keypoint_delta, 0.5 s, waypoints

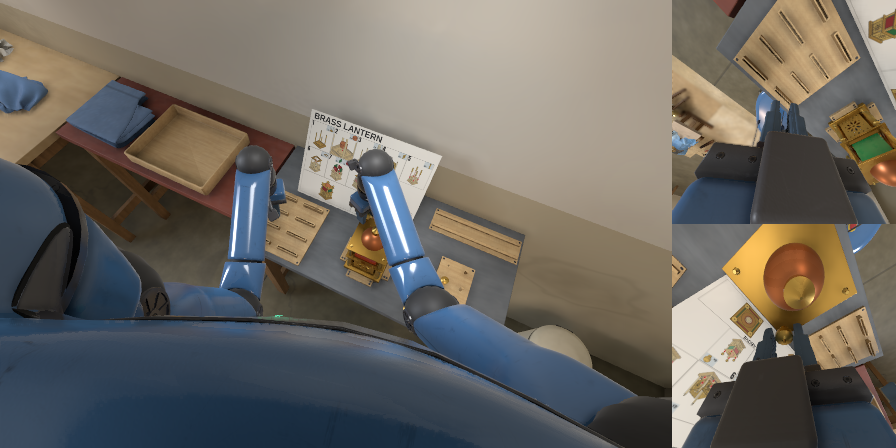R 86 756 407, 0 100 1, -78 1 -63, 27. L -179 759 420, 0 100 0, 98 0 17, 13. Base. Camera 948, 0 89 45, 100 0 0

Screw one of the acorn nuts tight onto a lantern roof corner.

R500502499459500523541500479 L500500500
